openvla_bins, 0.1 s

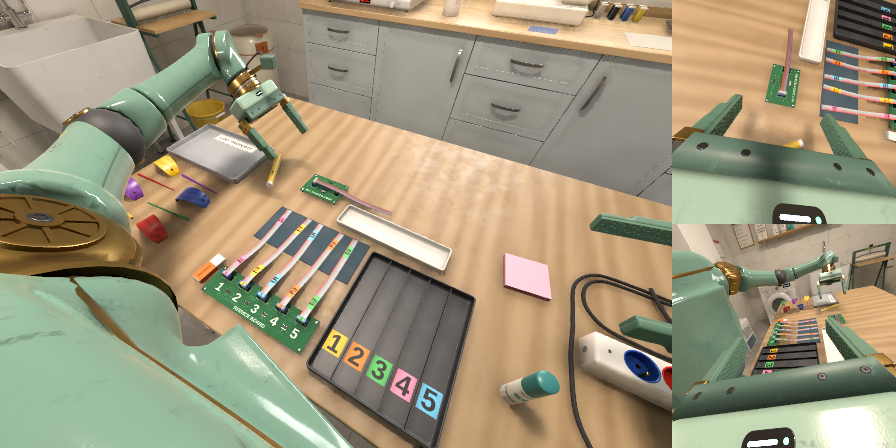R 275 43 256, -93 -23 28, 36 -71 60, 110. L -111 -191 616, 60 72 34, -50 67 -55, 110. Camera 1259, 0 -64 -77

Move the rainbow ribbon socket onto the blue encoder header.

128 128 128 128 128 128 255 126 125 127 128 128 128 255
